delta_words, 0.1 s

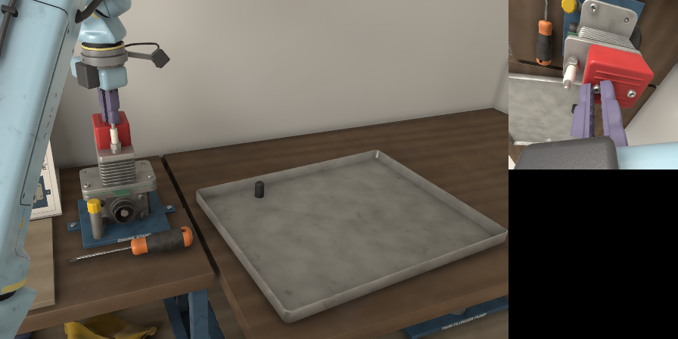R -226 300 722, 0 100 0, -73 0 68, 8. Base. Camera 507, 1 48 88, 100 -3 0

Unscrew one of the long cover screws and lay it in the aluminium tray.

R down 2 tipaway 0 open 15
